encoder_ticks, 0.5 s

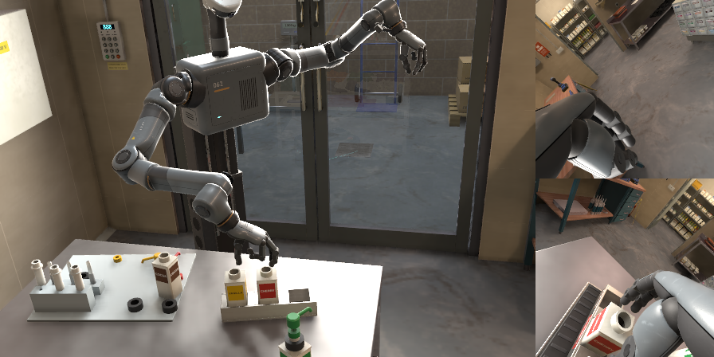R joints 27 53 -27 92 77 -61 -30, 608 -272 1045, -1 0 -100, 63 78 0, 74, tips 16 1 124, 28 91 125, 6 92 125, -13 40 66. L joints -25 81 54 118 74 -91 37, 428 539 1378, 0 0 -100, -90 -44 0, 5, tips 17 -36 124, 24 -57 125, 6 -57 125, -13 -40 67. Torso joints 855. Base. Camera 1709 -929 1906, -75 49 -43, 57 82 -7
2351,2654,1740,3096,2922,1353,1707,74,16,1,124,28,91,125,6,92,125,-13,40,66,1760,2967,2664,3393,2890,1013,2465,5,17,-36,124,24,-57,125,6,-57,125,-13,-40,67,855,0,0,2048

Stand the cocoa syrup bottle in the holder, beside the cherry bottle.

2038,2851,1932,3331,2981,1441,1792,74,16,1,124,28,92,125,6,92,125,-13,40,66,1760,2965,2664,3394,2889,1014,2465,5,17,-36,124,24,-57,125,6,-58,125,-13,-41,67,856,0,0,2048
